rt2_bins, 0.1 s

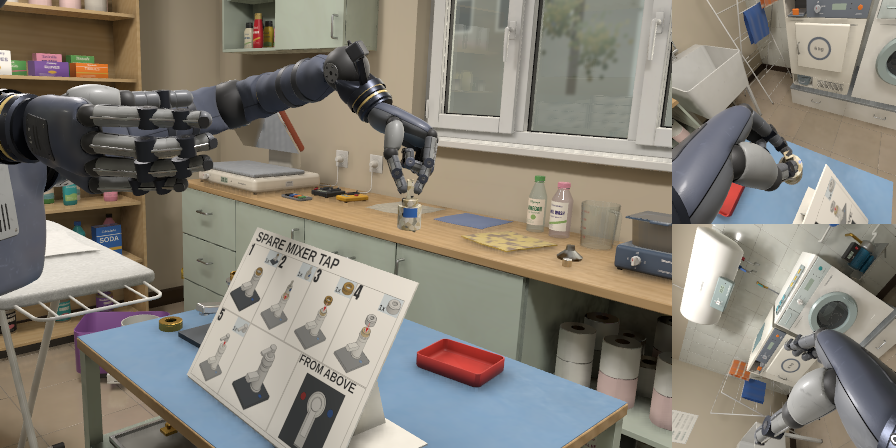R 522 -143 503, 79 60 10, 61 -78 -17, 96, tips 15 -12 123, 21 106 124, 4 106 125, -13 107 122, -28 104 102. L 625 299 391, 12 -45 -89, -97 -26 0, 0, tips 16 -36 125, 16 -57 126, 7 -45 64, -10 -42 57, -21 -41 52. Base. Camera 815 -623 527, -31 93 -21, 95 32 3

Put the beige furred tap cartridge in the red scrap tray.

0 128 128 128 128 128 128 0 128 128 128 128 128 128 128 128 128 128 128 128 128 128 128 130 145 125 128 130 136 255 128 128 128 128 128 128 128 128 128 128 128 128 128 128 128 128 128 128
